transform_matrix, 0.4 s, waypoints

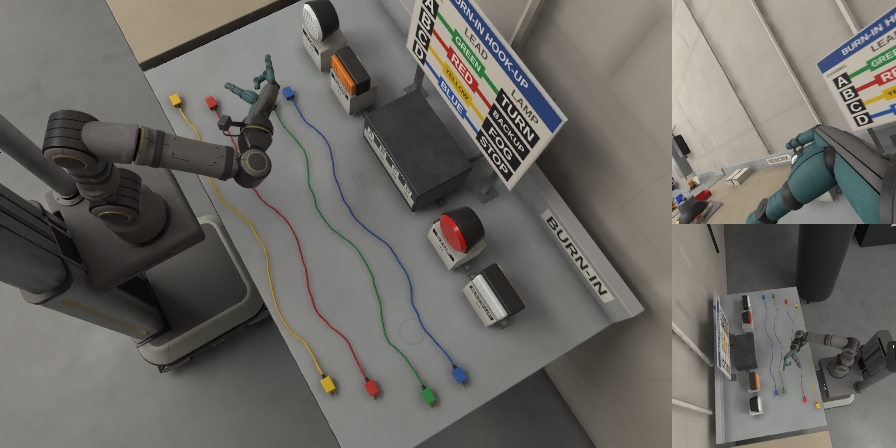R 430 29 288, -4 98 -17, 98 7 16, 61, tips 13 -11 103, 13 89 104, 5 37 63. Base. Camera 261 -624 1255, 16 28 -95, 87 -50 0
matrix: -0.170 0.984 -0.045 0.430 0.158 0.072 0.985 0.029 0.973 0.161 -0.167 0.288; gripper: 0.061; thumb: 0.013 -0.011 0.103; index: 0.013 0.089 0.104; middle: 0.005 0.037 0.063
base: 0.000 0.000 0.000

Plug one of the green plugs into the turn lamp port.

matrix: -0.172 0.984 -0.045 0.427 0.155 0.072 0.985 0.027 0.973 0.162 -0.165 0.289; thumb: 0.013 -0.010 0.103; index: 0.014 0.089 0.104
base: 0.010 0.009 -0.018
